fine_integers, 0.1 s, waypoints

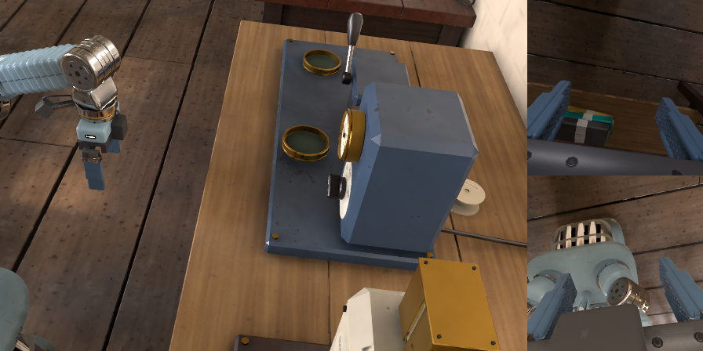R 321 -203 845, 0 0 -100, 0 -100 0, 94. L 424 202 844, 0 0 -100, 0 100 0, 94. Camera 712 -553 1575, 1 73 -68, 99 7 10
32059,-20302,84509,31410,-1,-47,9400,42449,20236,84390,-4,-31391,7,9400

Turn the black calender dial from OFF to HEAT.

32011,-20237,86989,31414,2,-13,9400,42397,20299,86853,-2,-31406,3,9400
